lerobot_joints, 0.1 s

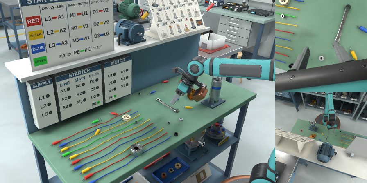R joints -24 -16 116 3 56 171, 529 219 111, 36 21 -91, 52 -85 1, 61. Base. Camera -304 1097 811, 70 -53 -48, -60 -80 2
{"j1.pos": -24.0, "j2.pos": -16.5, "j3.pos": 116.2, "j4.pos": 3.1, "j5.pos": 55.8, "j6.pos": 171.4, "grip.pos": 56, "forward.pos": 0.0, "left.pos": 0.0, "turn_left.pos": 0.0}

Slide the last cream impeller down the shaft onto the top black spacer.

{"j1.pos": -28.2, "j2.pos": -11.4, "j3.pos": 113.2, "j4.pos": 4.5, "j5.pos": 53.4, "j6.pos": 169.0, "grip.pos": 56, "forward.pos": 0.1, "left.pos": 0.0, "turn_left.pos": 0.0}
